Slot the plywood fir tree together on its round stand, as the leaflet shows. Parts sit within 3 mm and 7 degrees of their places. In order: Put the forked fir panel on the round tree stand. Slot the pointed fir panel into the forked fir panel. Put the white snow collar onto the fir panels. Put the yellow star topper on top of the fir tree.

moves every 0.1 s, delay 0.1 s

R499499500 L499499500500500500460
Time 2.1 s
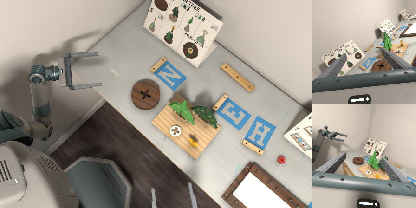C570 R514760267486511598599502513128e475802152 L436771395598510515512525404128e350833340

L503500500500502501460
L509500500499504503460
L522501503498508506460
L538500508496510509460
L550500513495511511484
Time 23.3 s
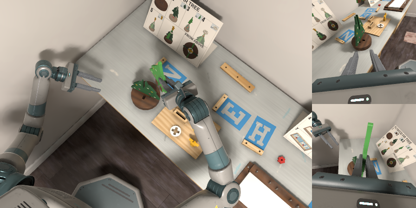C570 R505752375461558571587500548011e562759262 L431802388582557495494500400042e346815330

R473495510501516501500e497473517
R475494510501516501500e495469520
R476495508500517500500e493464523
R478495507500517500500e490461525
R479495507500517500500e488459525
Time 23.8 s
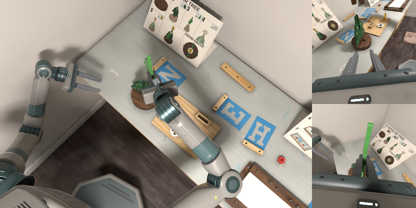C570 R493751380479558579597500526011e560747270 L431802388582557495494500400042e346815330

R481495506500518500500e485457526
R483495505500518500500e482452526
R485496504500519500500e477448527
R487495504500518500500e475448525
R489496502500518500500e471448524
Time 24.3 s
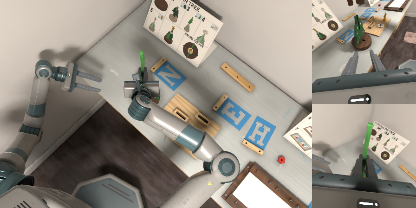C570 R485749384501558582600500499011e553727282 L431802388582557495494500400042e346815330

R492494502500517500500e469448521
R494494501500516500500e469451518
R496494501500515500500e470454514
R498494500500514500500e471458511
R500494499500512500500e473463508
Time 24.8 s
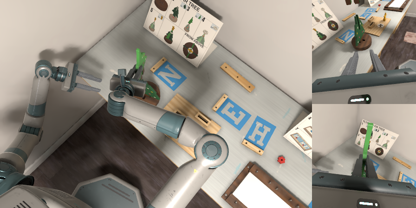C570 R481748385522558579596500474011e541704290 L431802388582557495494500400042e346815330

R502494499500511500500e477468505
R503494498500509500500e480472503
R503494499501507500500e483476502
R503494498500506500500e486481501
R503495498500504500500e489486500
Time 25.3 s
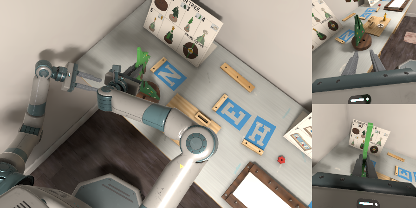C570 R482746386534558574591500459011e531690293 L431802388582557495494500400042e346815330

R502496498500503500500e493491500
Re497496500
hold
hold
hold
hold
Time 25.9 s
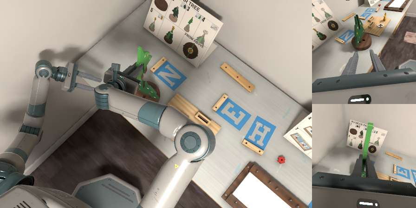C570 R483745386537558573589500455011e528685292 L431802388582557495494500400042e346815330

R501499497
hold
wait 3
R501505498
R500512498
R500521498
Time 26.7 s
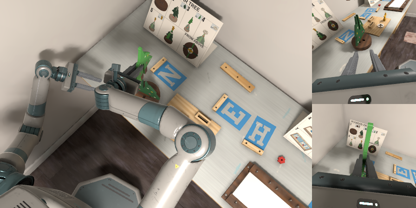C570 R483746385537558573589500455011e528687293 L431802388582557495494500400042e346815330

R500526499
R501526499e500514507
R501522498e500513506
R500512498
hold
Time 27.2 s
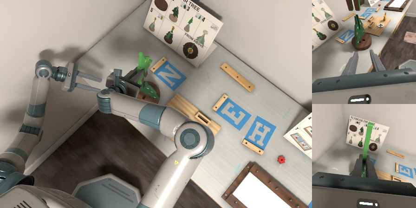C570 R483756386537558573589500455011e528691295 L431802388582557495494500400042e346815330

hold
R501499498
hold
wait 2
R500504498
R500511498
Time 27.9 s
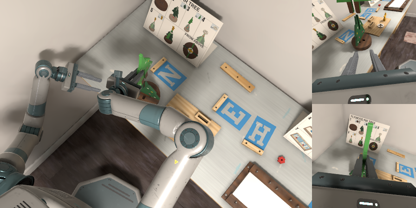C570 R483757385537558573589500455011e528692296 L431802388582557495494500400042e346815330

R500518498
R501522498
R501529498e499519508
R501536498e499523509
R500541498e498527510
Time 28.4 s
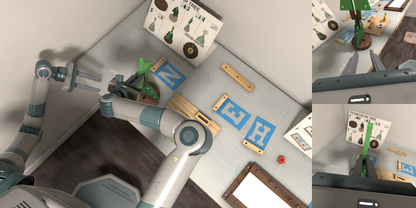C570 R483769385537558573589500455011e528700299 L431802388582557495494500400042e346815330

R500544498e498530510
R500544498
R501544498
R500545498
R500545498e496533508
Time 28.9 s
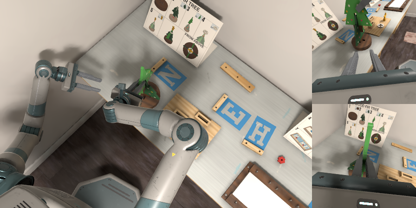C570 R483787385537558573589500455011e527710302 L431802388582557495494500400042e346815330

R500540498e495530507
R500533498e496524505
R500520498
R500509498
hold
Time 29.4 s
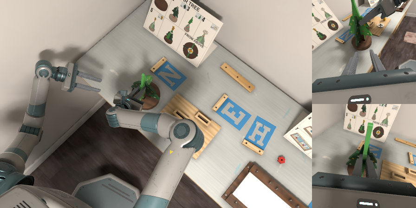C570 R483802385537558573589500455011e526723305 L431802388582557495494500400042e346815330

hold
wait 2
R501500499
R501502498
R501504498
R501505498
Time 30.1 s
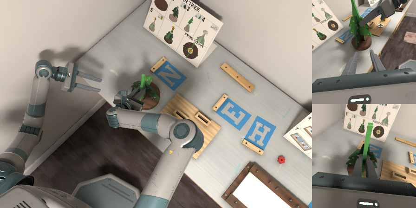C570 R483803385537558573589500455011e526723305 L431802388582557495494500400042e346815330

R500505499
R500505499
R500505499
R500506498
R500506498
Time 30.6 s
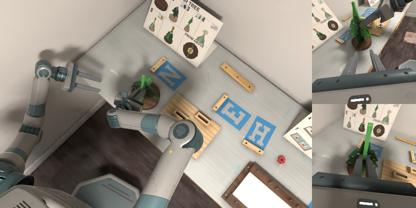C570 R483806385537558573589500455011e526725305 L431802388582557495494500400042e346815330

R500506498
R501506498
R501506498
R500506498
R500505499
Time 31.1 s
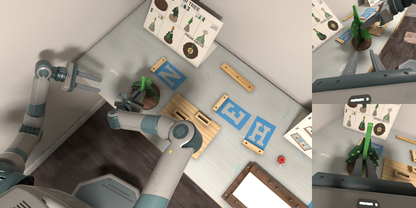C570 R483809385537557573589500455011e525729305 L431802388582557495494500400042e346815330

R500503499e499502501
Re498500501
hold
hold
R501499499
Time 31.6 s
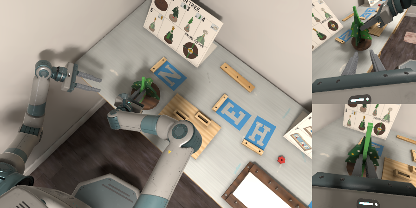C570 R483810385537557573589500455011e525729305 L431802388582557495494500400042e346815330

hold
hold
hold
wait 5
R500499499500500500531
hold
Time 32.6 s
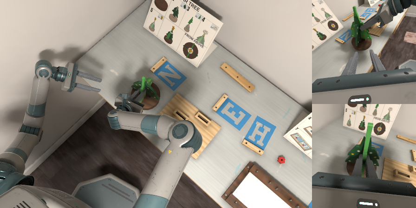C570 R483810385537558573589500455011e525728305 L431802388582557495494500400042e346815330

hold
hold
R498496494
R495492487
R490484476
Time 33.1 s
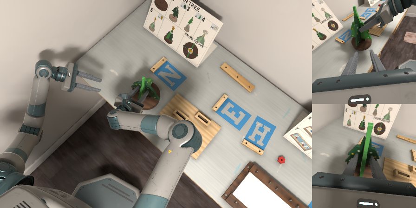C570 R482809384537558573589500455042e525728305 L431802388582557495494500400042e346815330

R485475465e501485499
R493476456498504501540e502482498
R512488450494510502540
R531504448491515502532
R543517449491517502500e525510485
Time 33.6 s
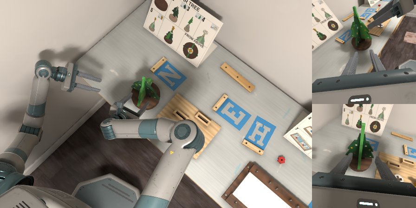C570 R483802366542562567585499448086e529723303 L430802388582557495494500400042e346815330

R546525451492516502500e526516483
R545529453494516502500e527519483
R543531454496515502500e526522481
R542532455499515501500e524525481
R541533457501514500500e523529480
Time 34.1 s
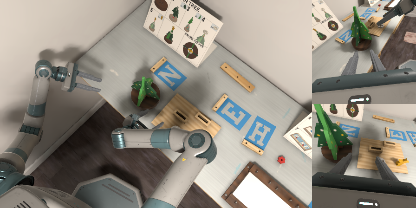C570 R500813348552568552573497431086e538729297 L431802388582557495494500400042e346815330

R541533460503513499500e521532479
R537531468504511498500e516530482
R532526480504509498500e511523486
R522518491503506498500
R512509497
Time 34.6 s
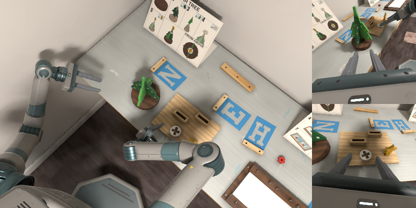C570 R516827334561565545560499420086e546741288 L431802388582557495494500400042e346815330

hold
R501500499500501500500
hold
hold
R505504503
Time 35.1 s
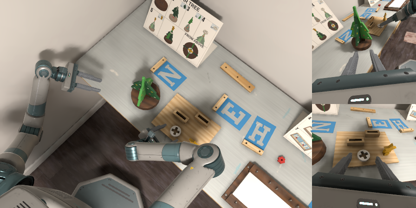C570 R518829334563564544558499418086e547743287 L431802388582557495494500400042e346815330

R511510507
R518517512
R521521513
R519518512
R514513508
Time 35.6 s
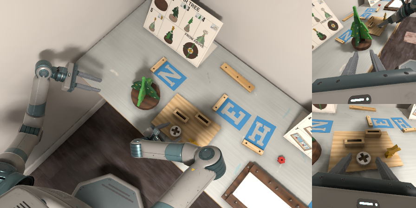C570 R524835338563564544558499418086e548745286 L431802388582557495494500400042e346815330

R507506504
hold
hold
R500499499500500500460
R500499499500500500460e499497502
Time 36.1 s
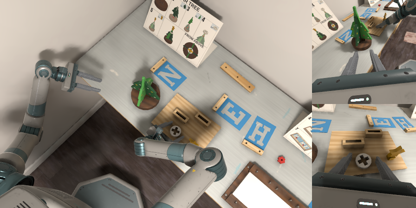C570 R526837340563564544558499418086e549746284 L431802388582557495494500400042e346815330

R500499499500500500460
R500499499500500500460
R500499499500500500490
R500499499501500500490
R500499499501500500490
hold
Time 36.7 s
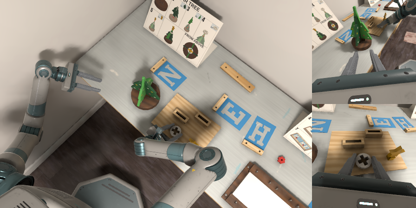C570 R526837340563564544558500418056e549746285 L431802388582557495494500400042e346815330

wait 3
R500489499
R499477499
R495461500498499502500e505472499
R490451501496498503500e506461499
R484444502494497505500e504453500
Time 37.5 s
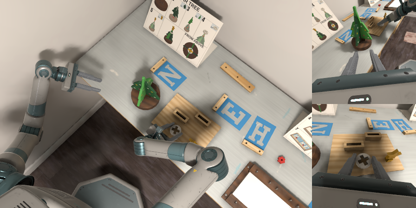C570 R526829340562565544558500419056e551738284 L431802388582557495494500400042e346815330

R481440503493496505500e502450499
R479439505492495505500e501448498
R479438506492494505500e501450495
R479438507492493505500e499451494
R479438508493492505500e498453492
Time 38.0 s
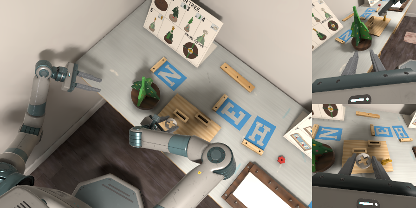C570 R518806342554573541564496423056e551720283 L431802388582557495494500400042e346815330

R479438509493490504500e497454491
R479438511493489504500e494455491
R478439513493488503500
R478439515493487503500
R477440517494485502500
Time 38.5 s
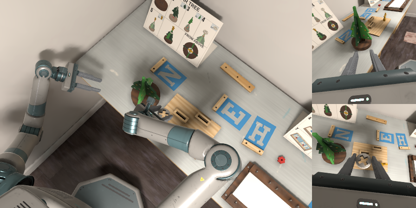C570 R509779347544581540575492434056e550699280 L431802388582557495494500400042e346815330

R477441520495483502500
R477445523496480501500e491474495
R478450525497479501500
R479458526498478500500
R481466527500477500500
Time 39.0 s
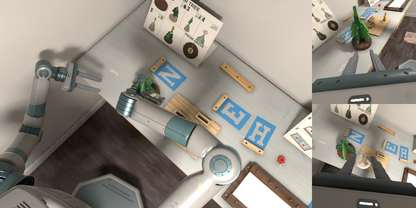C570 R499754357531585542589489457056e545686277 L431802388582557495494500400042e346815330

R484476527502477500500
R485484527504477501500
R487493526505478502500
R488499526507478502500
R489507525508478503500
